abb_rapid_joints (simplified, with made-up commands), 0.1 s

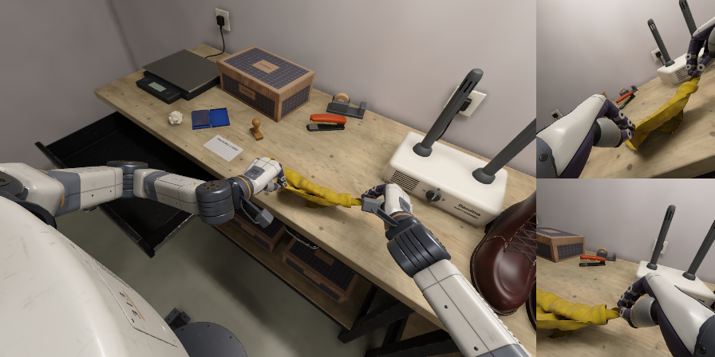R joints 75 62 -90 110 -146 28 -95, 612 -180 998, 27 50 -82, 95 0 31, 0, tips 15 43 124, 23 53 125, 6 54 125, -10 43 56, -22 42 51. L joints 41 25 -66 126 -16 -89 75, 523 25 993, 54 -12 -83, -84 -8 -53, 0, tips 14 -40 125, 24 -48 125, 6 -49 126, -11 -43 56, -22 -42 51. Torso joints 723. Base. Camera 166 -186 1510, 52 37 -77, 61 -79 3
T_ROB_R: MoveAbsJ [75.1,61.8,-89.8,109.9,-146.4,27.8,-94.7], v10, fine, tool0;
T_ROB_R: g_MoveTo 0.0;
T_ROB_R: Set_thumb [15.3,42.7,123.5];
T_ROB_R: Set_index [23.0,53.3,125.2];
T_ROB_R: Set_middle [5.7,53.6,124.7];
T_ROB_R: Set_ring [-10.2,42.7,55.9];
T_ROB_R: Set_little [-21.9,41.8,50.9];
T_ROB_L: MoveAbsJ [40.6,25.2,-66.4,126.2,-16.0,-89.2,75.0], v10, fine, tool0;
T_ROB_L: g_MoveTo 0.0;
T_ROB_L: Set_thumb [14.2,-40.1,125.3];
T_ROB_L: Set_index [24.2,-48.1,125.0];
T_ROB_L: Set_middle [6.3,-49.2,125.9];
T_ROB_L: Set_ring [-10.5,-42.7,55.8];
T_ROB_L: Set_little [-22.0,-41.5,51.0];
Set_torso [723.2];
Set_base [0.0,0.0,0.0];

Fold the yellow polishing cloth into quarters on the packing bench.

T_ROB_R: MoveAbsJ [77.1,61.9,-90.5,110.4,-143.8,28.8,-96.3], v80, fine, tool0;
T_ROB_R: Set_thumb [16.4,51.5,120.1];
T_ROB_R: Set_index [22.2,49.7,123.3];
T_ROB_R: Set_middle [5.7,48.9,121.8];
T_ROB_R: Set_ring [-10.3,42.9,55.6];
T_ROB_R: Set_little [-21.5,41.7,51.3];
T_ROB_L: MoveAbsJ [41.6,25.6,-64.5,126.6,-12.7,-89.2,73.9], v80, fine, tool0;
T_ROB_L: Set_thumb [16.6,-54.8,119.8];
T_ROB_L: Set_index [21.7,-41.3,122.5];
T_ROB_L: Set_middle [5.6,-43.0,122.6];
T_ROB_L: Set_ring [-10.3,-42.7,55.9];
T_ROB_L: Set_little [-21.3,-40.7,51.6];
Set_base [0.0,0.2,0.0];
